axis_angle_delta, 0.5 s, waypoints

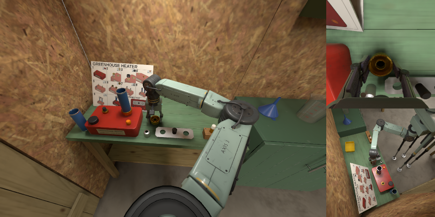R 709 97 827, 0 0 -100, 1 -100 0, 57. Base. Head 5 43. Camera 239 7 1354, 73 6 -68, 9 -100 0

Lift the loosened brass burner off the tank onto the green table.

position: 0.0 0.0 -0.1; rotation: -0.05 0.48 0.88 0.1; gripper: 6.8
